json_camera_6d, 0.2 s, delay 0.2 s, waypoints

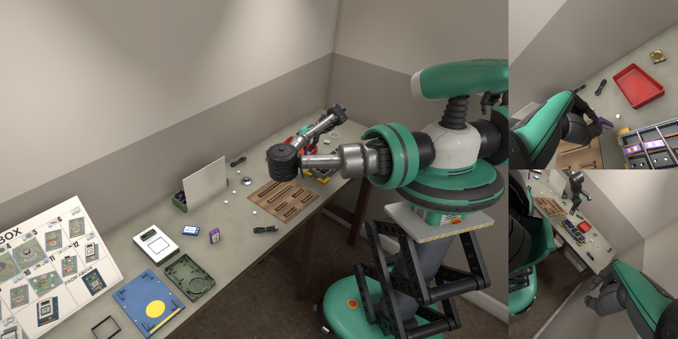R 866 -211 1298, 1 78 63, -87 -30 38, 3, tips 15 34 124, 16 60 125, 6 43 74, -10 40 66, -22 39 60. L 218 -87 1445, -1 79 62, 84 34 -42, 0, tips 17 -36 125, 17 -57 126, 6 -45 63, -10 -43 56, -22 -42 51. Base. Camera 964, 0 -78 -62
{"right": {"position": [0.866, -0.211, 1.298], "rotation": [-0.487, 0.550, -0.679, -0.874, -0.301, 0.382], "gripper": 0.003, "thumb": [0.015, 0.034, 0.124], "index": [0.016, 0.060, 0.125], "middle": [0.006, 0.043, 0.074], "ring": [-0.010, 0.040, 0.066], "little": [-0.022, 0.039, 0.060]}, "left": {"position": [0.218, -0.087, 1.445], "rotation": [0.544, -0.514, 0.663, 0.839, 0.344, -0.422], "gripper": 0.000, "thumb": [0.017, -0.036, 0.125], "index": [0.017, -0.057, 0.126], "middle": [0.006, -0.045, 0.063], "ring": [-0.010, -0.043, 0.056], "little": [-0.022, -0.042, 0.051]}, "base": [0.000, 0.000, 0.000]}

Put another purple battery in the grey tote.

{"right": {"position": [0.865, -0.211, 1.298], "rotation": [-0.483, 0.550, -0.681, -0.875, -0.302, 0.377], "gripper": 0.003, "thumb": [0.015, 0.034, 0.125], "index": [0.016, 0.060, 0.125], "middle": [0.006, 0.044, 0.074], "ring": [-0.010, 0.040, 0.066], "little": [-0.021, 0.039, 0.060]}, "left": {"position": [0.317, -0.122, 1.490], "rotation": [0.648, -0.466, 0.603, 0.762, 0.410, -0.502], "gripper": 0.000, "thumb": [0.019, -0.051, 0.119], "index": [0.019, -0.041, 0.120], "middle": [0.006, -0.045, 0.063], "ring": [-0.010, -0.042, 0.056], "little": [-0.022, -0.042, 0.051]}, "base": [0.000, 0.000, -0.001]}
